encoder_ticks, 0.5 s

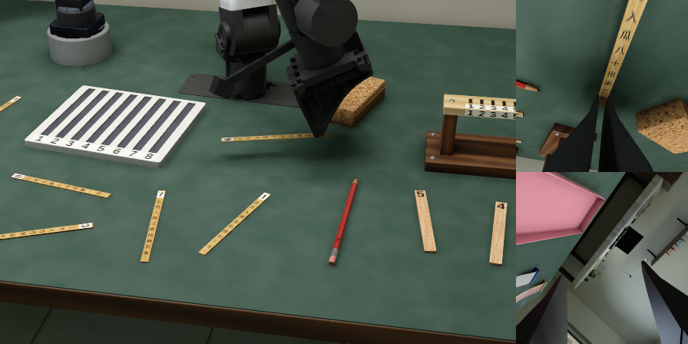R joints -38 -68 157 30 51 23, 269 -308 137, 92 9 -38, 19 76 63, 75. L joints -36 -15 135 54 111 73, 213 439 40, -14 34 -93, -94 -35 1, 8. Camera 1158 627 591, -81 -23 -54, -26 96 -1
1620,1278,3834,2391,2627,2310,75,1636,1878,3586,2662,3310,2878,8

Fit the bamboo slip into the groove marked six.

1620,1278,3834,2391,2627,2310,75,1766,1825,3577,2683,3296,2775,3
